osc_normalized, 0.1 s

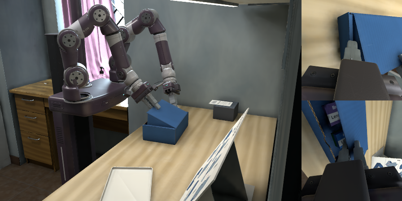R 376 -35 124, 69 4 -72, 72 5 69, 13. L 415 109 88, 36 -47 -81, -15 -88 44, 0. Base. Camera 870 -1135 535, -41 86 -30, 91 42 -2

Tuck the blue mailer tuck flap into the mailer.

[-0.005, -0.002, -0.007, 0.007, 0.000, -0.008, 0.65, 0.000, 0.000, 0.000, 0.000, 0.000, 0.000, 0.98, 0.000, 0.000, 0.000]
